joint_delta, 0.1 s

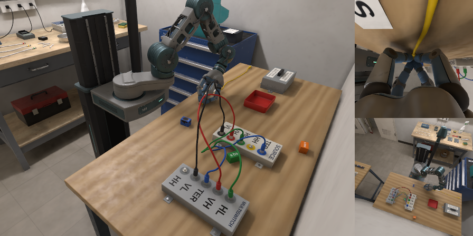R joints -53 -14 35 119 50 66 72, 345 211 25, 1 -76 -65, 71 -45 54, 3, tips 0 -16 153, 14 0 154, 0 6 157, -9 0 157. Torso joints 583. Base. Camera 817 -604 583, -49 65 -58, 78 62 2

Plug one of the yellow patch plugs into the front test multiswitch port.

R508494451519520510472497t500530478i456500457m500452446r549500447 B500500500
